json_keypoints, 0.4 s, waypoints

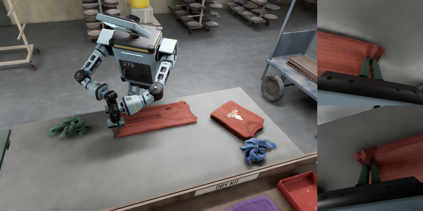R 421 -53 817, 1 1 -100, -56 83 1, 7. L 549 33 817, 1 0 -100, 55 -84 1, 7. Base. Camera 1470 606 2004, -72 -21 -66, -30 95 3
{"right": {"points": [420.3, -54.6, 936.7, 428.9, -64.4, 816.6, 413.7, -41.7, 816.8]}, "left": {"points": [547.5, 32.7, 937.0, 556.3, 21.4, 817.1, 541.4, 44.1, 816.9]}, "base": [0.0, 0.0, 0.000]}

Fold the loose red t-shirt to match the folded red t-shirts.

{"right": {"points": [419.5, -53.8, 938.7, 427.3, -62.9, 818.6, 413.0, -41.6, 818.8]}, "left": {"points": [547.3, 35.3, 938.0, 554.7, 25.5, 818.0, 541.1, 46.0, 818.0]}, "base": [0.1, -0.1, 0.000]}
